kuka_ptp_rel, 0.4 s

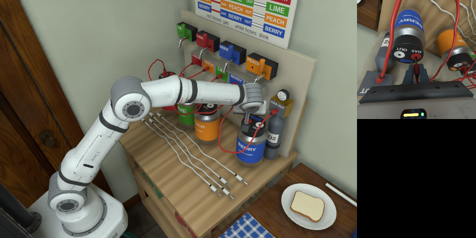R joints 39 37 74 36 55 -77, 667 -359 273, 54 18 -82, -34 94 -1, 15. Torso joints 491. Base. Camera -83 -614 966, 57 47 -67, 56 -82 -9

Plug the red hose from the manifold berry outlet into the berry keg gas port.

PTP_REL {A1 -0.06, A2 0.09, A3 0.26, A4 0.14, A5 -0.32, A6 -0.20}
GRIP(0.0)
